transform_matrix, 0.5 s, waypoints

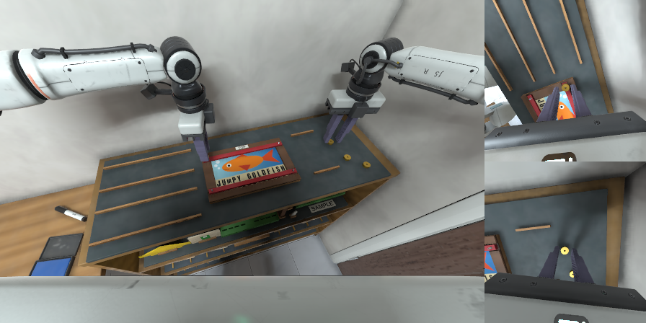R 560 -303 39, 0 0 -100, 2 -100 0, 31. L 476 110 70, 0 0 -100, 100 6 0, 30. Base. Head 0 54. Camera 143 0 486, 58 0 -81, 0 -100 0
right matrix: 1.000 0.016 -0.005 0.560 0.016 -1.000 -0.004 -0.303 -0.005 0.003 -1.000 0.039; gripper: 0.031
left matrix: -0.061 0.998 0.001 0.476 0.998 0.061 0.003 0.110 0.003 0.002 -1.000 0.070; gripper: 0.030
base: 0.000 0.000 0.000
head: -0.001 0.947

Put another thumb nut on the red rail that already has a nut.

right matrix: 1.000 0.016 0.004 0.560 0.016 -1.000 -0.004 -0.303 0.004 0.004 -1.000 0.027
head: -0.003 0.946
